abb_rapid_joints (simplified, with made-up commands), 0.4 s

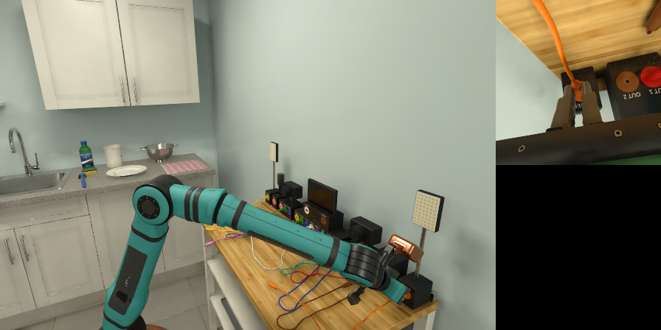R joints 54 19 89 46 42 -67, 675 -662 909, 72 -17 -67, 23 97 0, 10. Camera -49 -910 1482, 60 76 -27, 78 -62 -3
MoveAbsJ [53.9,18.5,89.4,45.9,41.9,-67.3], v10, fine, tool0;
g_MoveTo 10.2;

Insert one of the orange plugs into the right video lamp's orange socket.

MoveAbsJ [53.1,19.8,87.6,45.0,41.7,-65.8], v30, fine, tool0;
g_MoveTo 0.0;
